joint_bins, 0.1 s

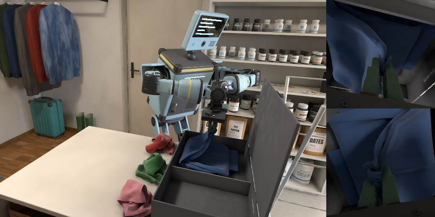R joints 121 36 -100 94 -88 86 107, 539 -195 986, 6 -7 -100, -76 -65 0, 7. L joints 117 7 -94 98 80 -72 44, 461 -93 986, 23 -25 -94, 75 66 0, 7. Torso joints 443. Base. Camera 1216 -910 1467, -79 50 -35, 52 85 4

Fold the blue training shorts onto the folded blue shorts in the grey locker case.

125 122 127 119 127 127 125 11 124 131 127 125 128 131 122 14 128 128 128 128
